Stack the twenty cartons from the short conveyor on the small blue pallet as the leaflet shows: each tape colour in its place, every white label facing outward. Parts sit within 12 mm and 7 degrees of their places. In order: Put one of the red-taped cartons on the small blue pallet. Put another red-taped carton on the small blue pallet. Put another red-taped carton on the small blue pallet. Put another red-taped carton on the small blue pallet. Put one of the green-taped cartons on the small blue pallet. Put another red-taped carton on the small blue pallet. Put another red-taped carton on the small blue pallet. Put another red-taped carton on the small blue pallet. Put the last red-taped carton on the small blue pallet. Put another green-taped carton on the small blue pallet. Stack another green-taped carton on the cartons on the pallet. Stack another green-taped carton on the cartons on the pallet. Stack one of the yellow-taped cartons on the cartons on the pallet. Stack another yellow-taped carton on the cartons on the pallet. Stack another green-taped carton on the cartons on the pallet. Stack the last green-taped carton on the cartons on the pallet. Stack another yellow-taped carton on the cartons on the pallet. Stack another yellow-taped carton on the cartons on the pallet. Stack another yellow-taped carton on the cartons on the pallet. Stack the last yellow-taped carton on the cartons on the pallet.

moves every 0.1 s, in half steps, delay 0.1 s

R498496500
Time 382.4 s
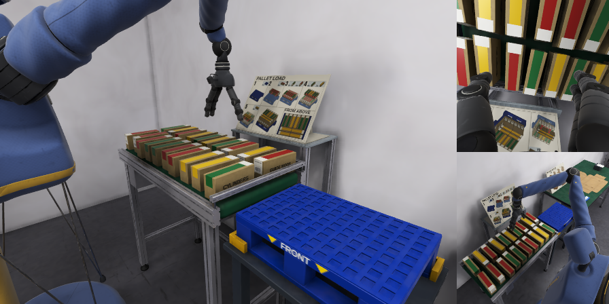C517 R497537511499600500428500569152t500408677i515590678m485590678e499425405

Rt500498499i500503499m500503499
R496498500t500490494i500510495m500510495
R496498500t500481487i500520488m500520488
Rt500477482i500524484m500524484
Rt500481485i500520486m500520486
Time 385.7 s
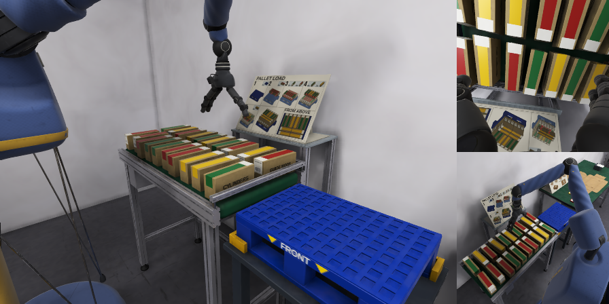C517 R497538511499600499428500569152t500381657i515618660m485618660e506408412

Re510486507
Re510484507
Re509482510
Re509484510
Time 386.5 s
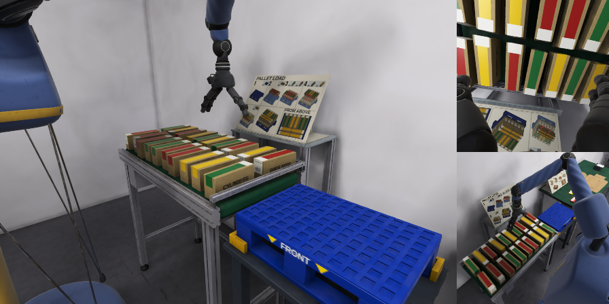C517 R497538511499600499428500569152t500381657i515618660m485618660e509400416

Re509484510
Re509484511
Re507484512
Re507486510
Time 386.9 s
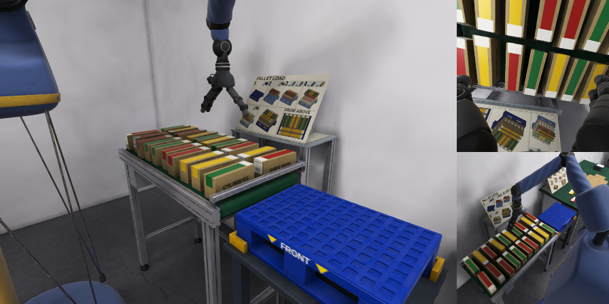C517 R497537511499600500428500569152t500381657i515618660m485618660e511395419

Re506488508
Re507488510
Re507486512
Re505484512
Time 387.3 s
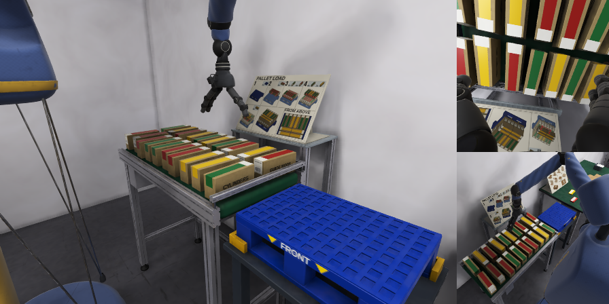C517 R497538511499600500428500569152t500381657i515618660m485618660e512391421

Re505488510
Re504490508
R498496500e504490508
Re504490508
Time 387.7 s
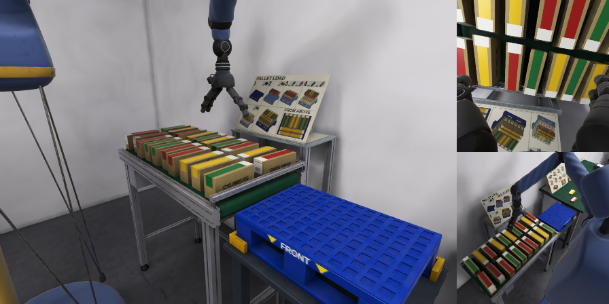C517 R497538511499600500428500569152t500381657i515618660m485618660e512388424

Re504492506
Re502494506
Re502496504
R498494500e502496504
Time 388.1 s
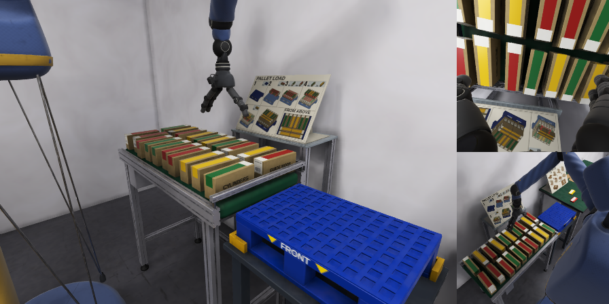C517 R497538511499600500428500569152t500381657i515618660m485618660e513386426

Re502496504
R496496498
Re502500502
hold
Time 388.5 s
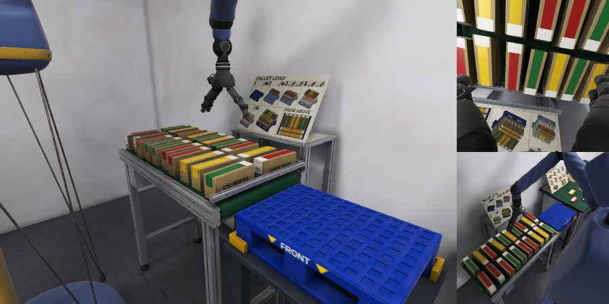C517 R497538511499600500428500569152t500381657i515618660m485618660e513385426

hold
hold
hold
hold
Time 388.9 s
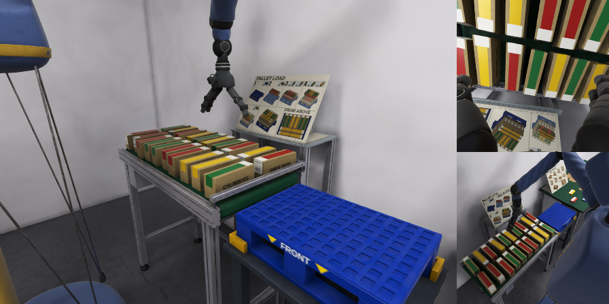C517 R497537511499600500428500569152t500381657i515618660m485618660e513384426

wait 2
R498496496 B500499502
R500496492500502500500 B499498505
R501496488500504500500 B499496507
R503496484500504498500 B499495509
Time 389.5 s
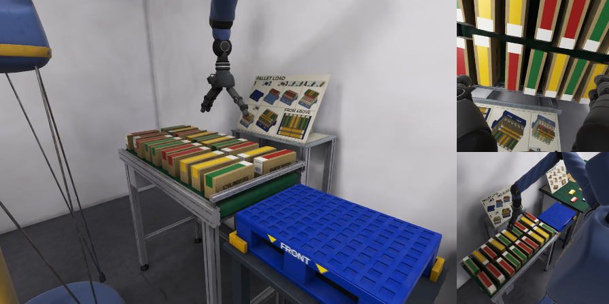C517 R497537511499600500428500569152t500381657i515618660m485618660e514384426

R505496480500504498500 B499494512
R505498478500506500500 B498493514
R505496476500506500500 B498492516
R506496470500508500500 B497492518
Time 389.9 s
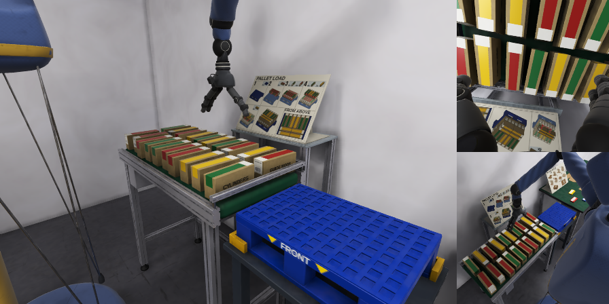C517 R497537511500600500428500569152t500381657i515618660m485618660e516385426

R508496467500508500500e504502470 B497491519
R508498465500508500500e504498468 B497489521
R508496465500508500500e504502468 B498489522
R510498463500510500500 B497489523
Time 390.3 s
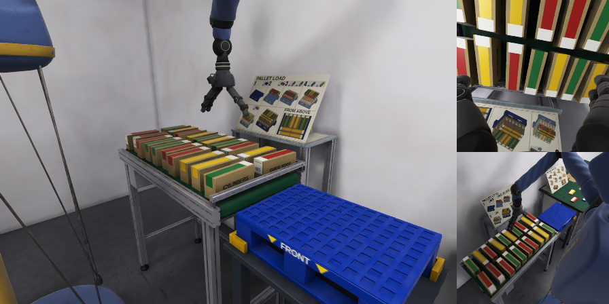C517 R497537511499600500428499569152t500381657i515618660m485618660e520384427

R510498463500510500500 B497488524
R510498459498510500500 B497488525
R510496459498510500500 B497488524
R508496461500510500500 B497488524
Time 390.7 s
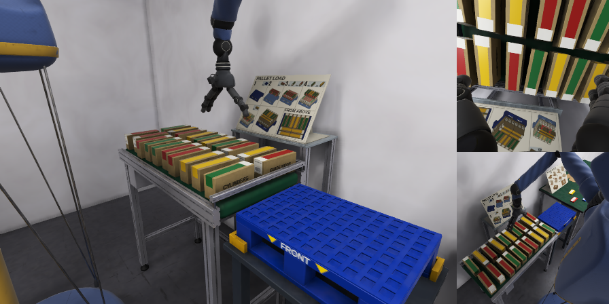C517 R498537511499600500428500570152t500381657i515618660m485618660e525385428

R508496461500510500500 B497488524
R510496461500508500500e506502462 B497488524
R510496463500508498500 B497488523
R508498465500508498500 B497489521
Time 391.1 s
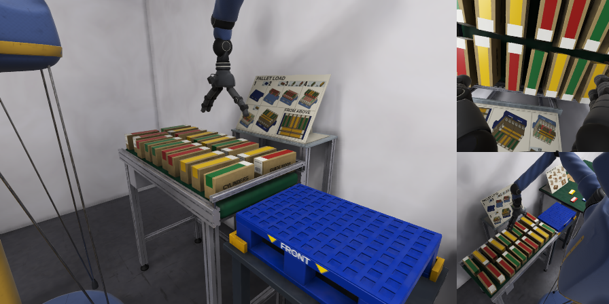C517 R498537511500600500428500569152t500381657i515618660m485618660e529385430

R508500465500508500500 B497490520
R506496470500508500500 B498491519
R504496474500508500500 B498492518
R505498476498506500500 B498493515
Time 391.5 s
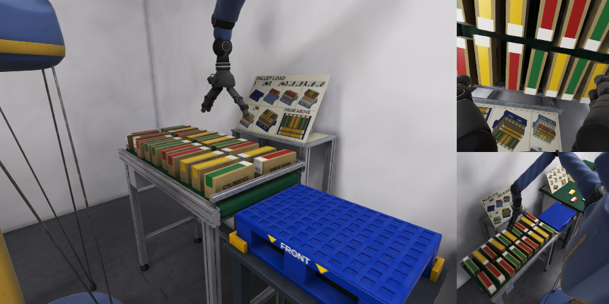C517 R498537511500600500428499569152t500381657i515618660m485618660e533386431

R503498478498504500500 B498493513
R503496482500504500500 B499494511
R503496486 B499496508
R501496490500502500500 B499497506
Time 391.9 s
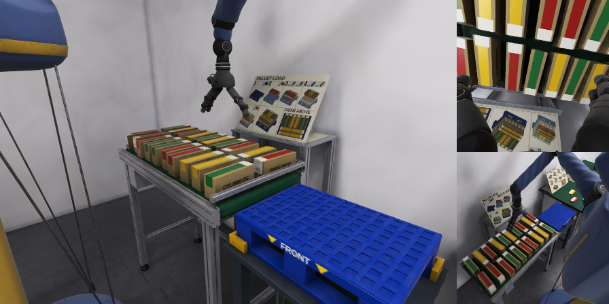C517 R498537511499600500428500569152t500381657i515618660m485618660e535387431

B499498504
hold
hold
R498498498
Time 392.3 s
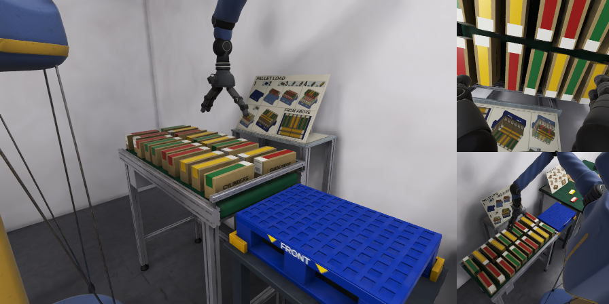C517 R498537511499600500428500569152t500381657i515618660m485618660e535387432

hold
hold
hold
R490498509500494500500t500507506i500493503m500493503
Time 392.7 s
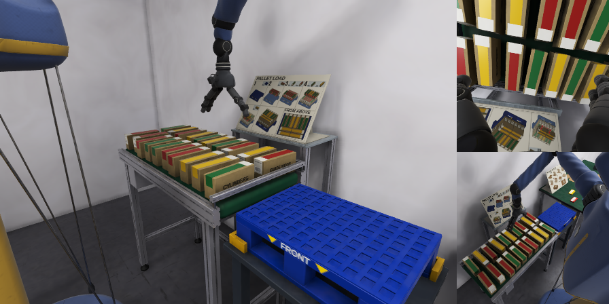C517 R498537511499600500428500569152t500381657i515618660m485618660e535387431

R481502521500488500500i500488508m500488508e499518518
R468506542500476500500i500489507m500489507e496538536
R455510559500464498500t500506505i500496503m500496503e493546555
R441514582500450498500t500505504i500497502m500497502e480534593
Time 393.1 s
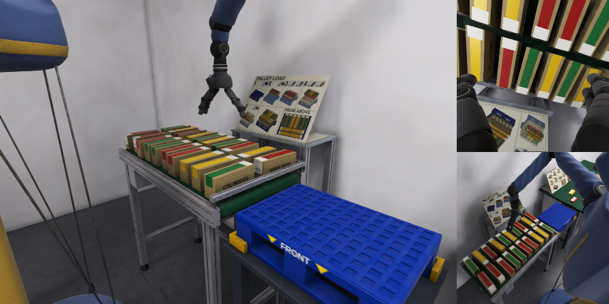C517 R492539519499600499417500556152t500388663i515607667m485607667e534393440

R428518599500442500500t500501500e465516622
R422520609500436500500t500503502i500495503m500495503e461528621
R423516611502434500500i500499501m500499501e457538613
R420520609502434500500t500503502i500497501m500497501e449528615
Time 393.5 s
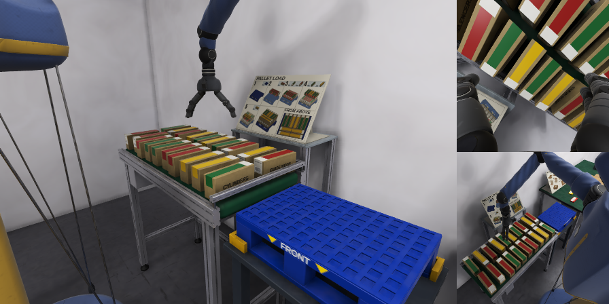C517 R477544541500600498401500513152t500392665i515605669m485605669e526398466

R422518607502436500500t500507504i500495503m500495503e439514618
R422518609502434500500t500500501i500501499m500501499e433510616
R422518609502436500500t500499500e425510613
R428520599502442500500e426512601
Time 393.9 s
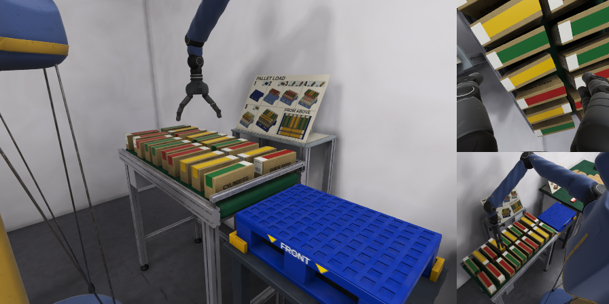C517 R460548564500600499406499465152t500394667i515604669m485604669e510400491

R437524586502448498500e431516586
R452516569504460500500
R465520544502472500500
R481516523502484500500
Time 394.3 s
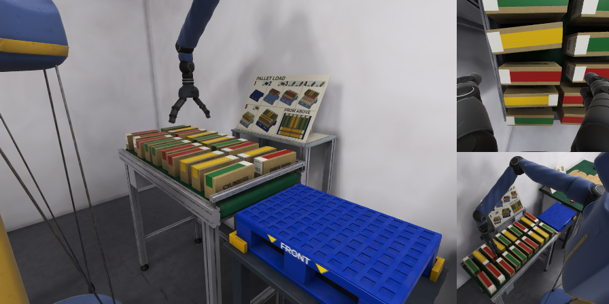C517 R450554579500600499421499438152t500393667i515606668m485606668e498402506

R493510510
hold
R498500498502500500500
hold
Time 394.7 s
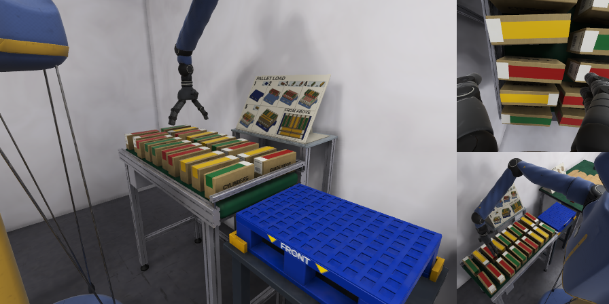C517 R449555581500600500423500436152t500393667i515606668m485606668e496404507

hold
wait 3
R496494498
hold
hold
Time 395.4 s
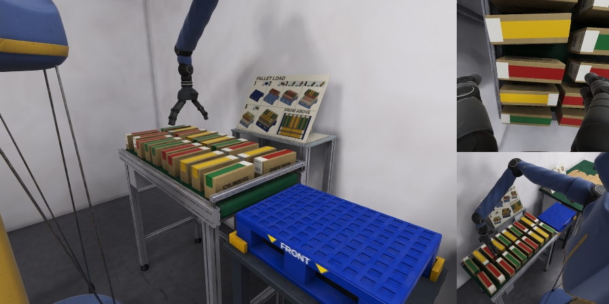C517 R449555581500600500423500436152t500393667i515606668m485606668e497403507

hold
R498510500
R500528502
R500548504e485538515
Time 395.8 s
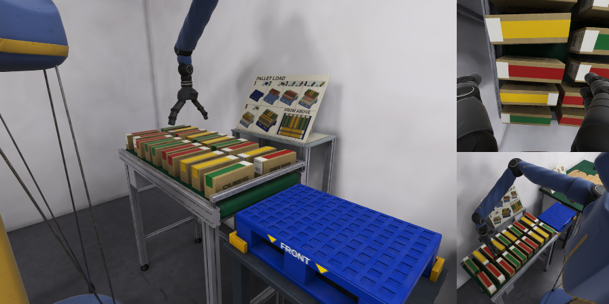C517 R449557581500600500423500436152t500393667i515606668m485606668e496406508

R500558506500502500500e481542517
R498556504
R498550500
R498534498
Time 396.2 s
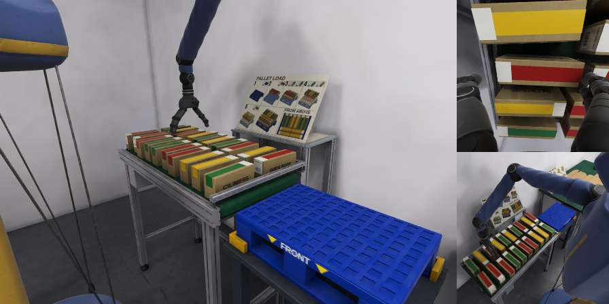C517 R449569582500600499423499437152t500393667i515606668m485606668e493413510

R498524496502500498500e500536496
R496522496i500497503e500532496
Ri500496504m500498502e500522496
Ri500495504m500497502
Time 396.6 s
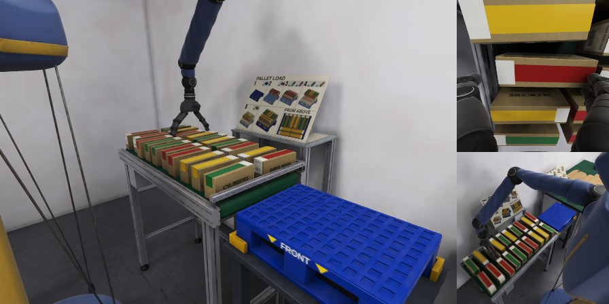C517 R450571582496600496423495437152t500393667i515610665m485608666e493417510

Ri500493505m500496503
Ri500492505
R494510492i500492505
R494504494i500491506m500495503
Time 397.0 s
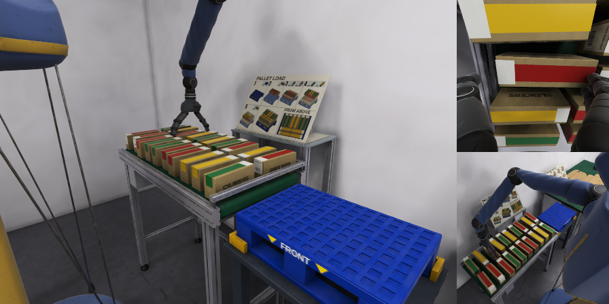C517 R450571582496600496423494436152t500393667i515609666m485608667e493417510

R496492494
R496474494i500491505
R496460496
R496446498m500500499
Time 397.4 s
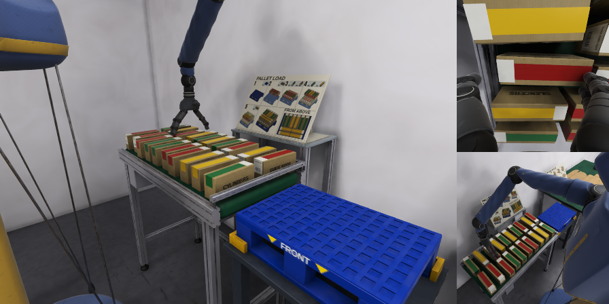C517 R449567582499600498423498437152t500393667i515601671m485604670e495414508

R498448498i500503498m500502499
R498462498i500506497m500503498
R496476500
Re494492506
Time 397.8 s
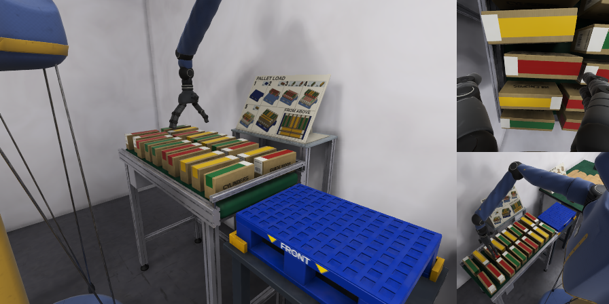C517 R449559582500600500423500437152t500393667i515605669m485606668e496409507

R498496500
hold
hold
hold
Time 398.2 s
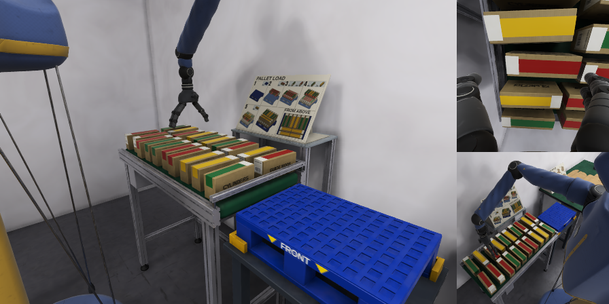C517 R449559582500600500423500437152t500393667i515606669m485606668e496407507

R498502494
R497508488502498498500
R499518480e511530487
R501524476504498496500e521548475
R503532478e513548483
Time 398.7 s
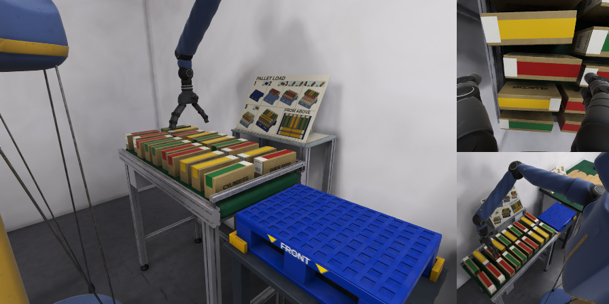C517 R450562579501600501423501436152t500393667i515606669m485606668e499412505

R501534484502498498500
R500532492
R498524500
R500518504
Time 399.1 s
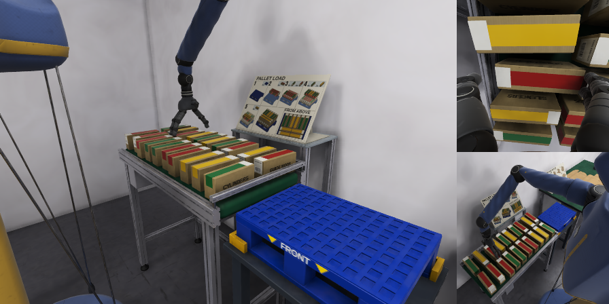C517 R450568577502600502424503435152t500393667i515607668m485607667e499417504

R504516504
R510514507i500497501m500497502
R513510511i500495503
R513504511i500492505m500492505
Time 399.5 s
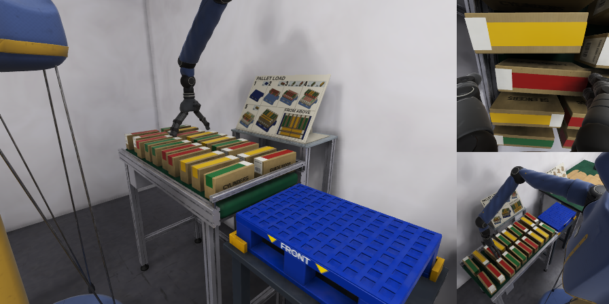C517 R452570578500600500424500435152t500393667i515613664m485613664e498419504

R513496509i500489507m500489507
R508484508i500486508m500486508
R502476502i500485509m500485509
R494470496i500488506m500488507
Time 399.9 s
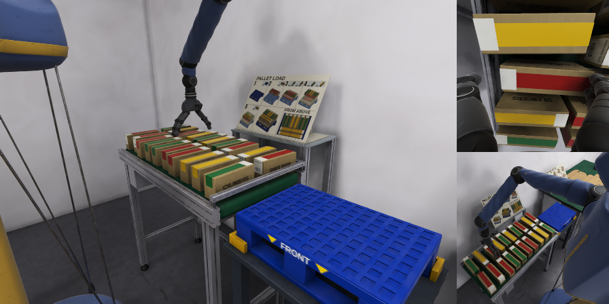C517 R454568580501600501424501435152t500393667i515607668m485607668e499417504

R489466491502500498500
R485468489498500500500i500503498m500503498
R487476489498500502500i500507497m500507496
R490486493498500502500
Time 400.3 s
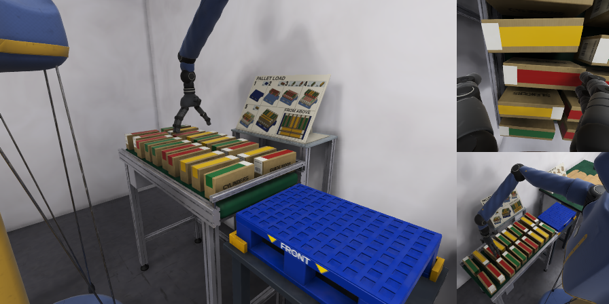C517 R452563578501600501424501435152t500393667i515600671m485600671e500414503

Ri500504498
R496496500
hold
hold
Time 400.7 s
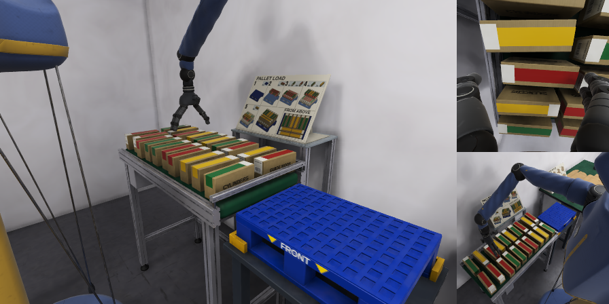C517 R451562578500600500424500435152t500393667i515606668m485605669e500413503

hold
R496504498
R494510496502500498500
R494520496504500496500e492512506
R494526496
